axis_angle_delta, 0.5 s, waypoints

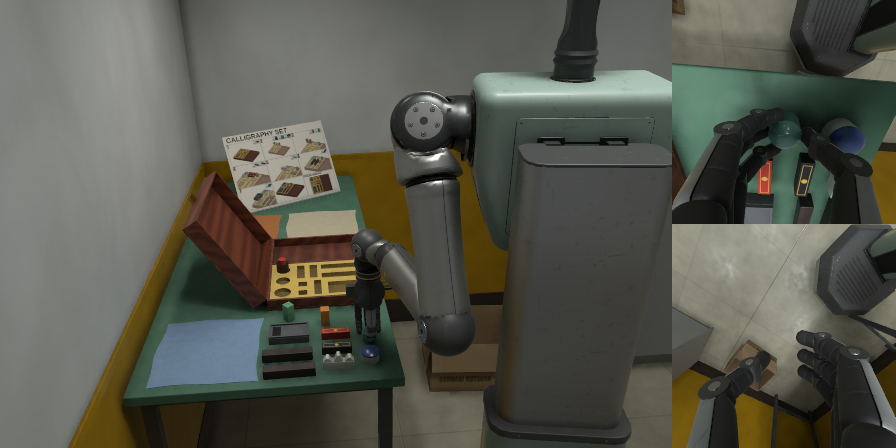R 470 -247 133, 0 0 -100, -77 64 0, 30, tips 0 -25 145, 23 23 147, 0 23 146, -23 23 146. L 238 348 31, 0 0 -100, -98 -18 0, 33, tips 0 27 145, 23 -10 146, 0 -24 147, -23 -9 147. Base. Camera -906 260 858, 90 12 -42, 12 -99 -4

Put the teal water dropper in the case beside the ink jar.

right position: 0.0 0.0 0.0; gripper: 3.0; thumb: 0.0 0.0 0.0; index: 0.0 0.0 -0.1; middle: 0.0 0.0 0.0; ring: 0.0 -0.1 -0.1
left position: 0.0 0.0 1.9; rotation: -0.67 -0.20 0.71 0.2; gripper: 1.9; thumb: 0.0 -0.9 -0.2; index: 0.0 0.3 -0.1; middle: 0.0 0.5 -0.1; ring: 0.0 0.4 -0.1
base: 0.0 0.0 0.0
